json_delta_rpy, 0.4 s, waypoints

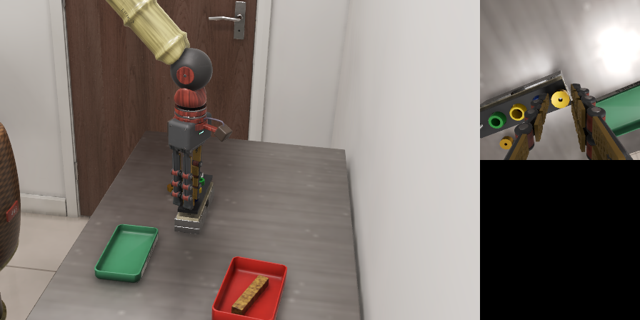R 645 -88 91, 0 0 -100, -39 -92 0, 33. Camera 821 -1221 747, -6 89 -45, 99 9 5

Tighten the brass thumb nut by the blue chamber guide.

{"arm": {"position": {"x": -0.3, "y": 0.4, "z": -0.6}, "rotation": {"roll": 0.0, "pitch": 0.0, "yaw": 0.1}, "grip": 0.15}}
